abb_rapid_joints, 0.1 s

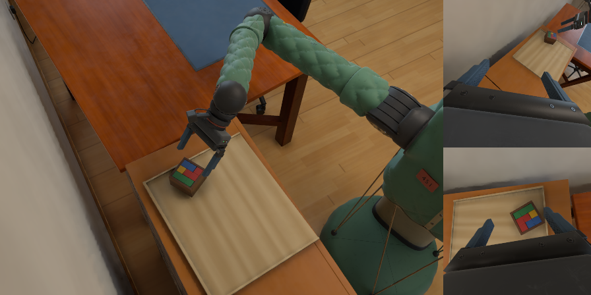R joints -30 87 55 127 -101 77 41, 626 -534 146, 66 0 -75, -7 -99 -7, 106. L joints 79 28 -37 106 -89 83 0, 747 5 311, 26 -78 -57, -95 -30 -2, 110. Torso joints 530. Camera 979 -54 1216, -35 -37 -86, -72 69 0
T_ROB_R: MoveAbsJ [-30.3,87.0,54.8,127.0,-101.2,76.7,41.5], vmax, fine, tool0;
T_ROB_R: g_MoveTo 105.5;
T_ROB_L: MoveAbsJ [78.6,28.2,-37.1,105.6,-89.5,82.9,-0.4], vmax, fine, tool0;
T_ROB_L: g_MoveTo 110.0;
Set_torso [530.1];

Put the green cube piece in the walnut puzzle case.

T_ROB_R: MoveAbsJ [-28.9,91.5,55.1,127.9,-99.8,88.1,55.1], vmax, fine, tool0;
T_ROB_R: g_MoveTo 106.0;
T_ROB_L: MoveAbsJ [78.6,28.1,-37.2,105.6,-89.5,83.0,-0.4], vmax, fine, tool0;
